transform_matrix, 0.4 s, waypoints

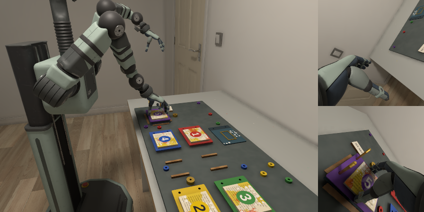R 430 39 44, 2 -3 -100, 98 20 1, 75, tips 13 -6 104, 20 82 105, 5 82 105, -9 36 47. L 421 374 307, 0 0 -100, -100 0 0, 81, tips 13 10 103, 18 -89 104, 3 -89 105, -11 -90 102. Base. Camera 422 -880 469, 1 92 -39, 100 -2 -2
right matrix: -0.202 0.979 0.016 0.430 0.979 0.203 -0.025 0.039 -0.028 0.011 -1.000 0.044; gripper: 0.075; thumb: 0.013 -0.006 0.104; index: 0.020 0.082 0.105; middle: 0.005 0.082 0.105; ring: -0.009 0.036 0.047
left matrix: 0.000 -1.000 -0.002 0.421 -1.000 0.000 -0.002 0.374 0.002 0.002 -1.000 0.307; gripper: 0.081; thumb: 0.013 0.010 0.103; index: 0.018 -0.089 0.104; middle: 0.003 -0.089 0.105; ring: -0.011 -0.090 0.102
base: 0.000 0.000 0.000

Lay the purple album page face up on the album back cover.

right matrix: -0.202 0.979 0.017 0.430 0.979 0.202 -0.025 0.039 -0.028 0.012 -1.000 0.032; gripper: 0.076; thumb: 0.013 -0.007 0.104; index: 0.020 0.083 0.105; middle: 0.005 0.083 0.105
left matrix: 0.000 -1.000 -0.002 0.421 -1.000 0.000 -0.002 0.374 0.002 0.002 -1.000 0.308
